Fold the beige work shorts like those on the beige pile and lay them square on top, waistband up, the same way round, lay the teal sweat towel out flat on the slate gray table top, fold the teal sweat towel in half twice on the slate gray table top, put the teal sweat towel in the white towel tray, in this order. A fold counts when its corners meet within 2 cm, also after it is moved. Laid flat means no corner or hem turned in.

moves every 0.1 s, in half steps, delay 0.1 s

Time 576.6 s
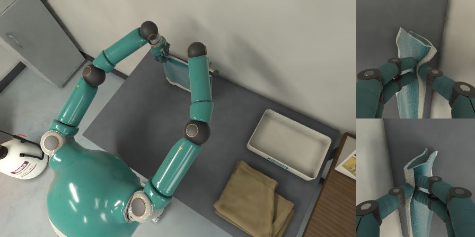C567 R511729404514597522448526419000t500489645i512506647m488505645e500688318 L466728434514597522553474581002t500511646i512493646m488493645e394696389

R510508513508500497500 L507510511508500497500
R504508504505500495500e511496487 L502508504506500497500
R497510494504500498500e514490482 L495508495504500498500
R490510485504500498500e523492475 L490510487504500498500
R485512478e529496468 L486514480504500498500
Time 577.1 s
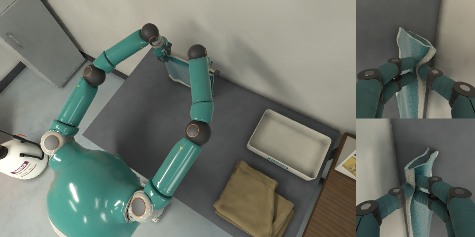C567 R513731406517595527448532420000t500489645i512506647m488505645e503688316 L467731436517595527552468579002t500511646i512493646m488493645e390698392

R485514472502500498500e529494468 L481514474
R483514472504500500500e527490469 L480514470502500498500
R482518470504500500500 L480518470502498498500
R482518470504500498500 L480518470504498498500
R480522468504500498500 L478520468504500498500
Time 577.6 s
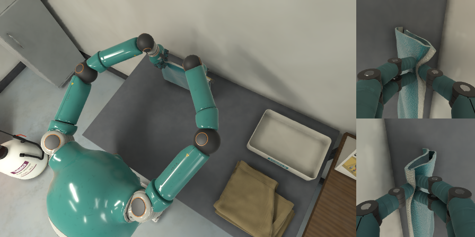C567 R508735399519594530449535421000t500489645i512506647m488505645e509686308 L463735429519594529551465579002t500511646i512493646m488493645e381700397

R480522468506500497500 L478520466504500498500
R480524466504500496500 L478524466506500497500
R480526466504500496500 L478524466506500497500
R480526466506500497500 L476526467504500496500
R478528466506500497500 L478528466504500496500
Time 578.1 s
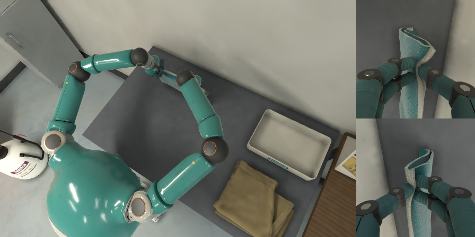C567 R502742389522591534451541423000t500489645i512506647m488505645e516686299 L457742419522591534550459577002t500511646i512493646m488493645e369704401

R478528464506500497500e511496477 L478530466506500497500
R480530464506500497500 L478530466506500497500
R480530466505500495500 L478530464506500497500
R478534466505500495500 L476532467506500497500
R478534466506500497500 L478532466506500497500
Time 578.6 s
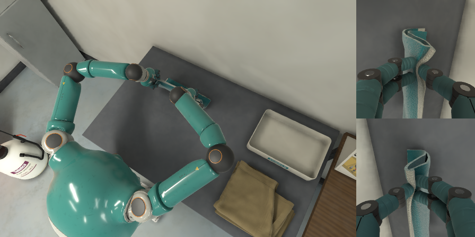C567 R497749381525589539452546425000t500489645i512506647m488505645e519686294 L451749411525589539549454574002t500511646i512493646m488493645e363707402

R480532466504502498500 L478534468506500497500
R480532468504500498500 L478532468504500498500
R480532468504500498500 L478532468504500498500
R482532468504500498500 L480532468504500498500
R482534468504500498500 L480534470504500498500
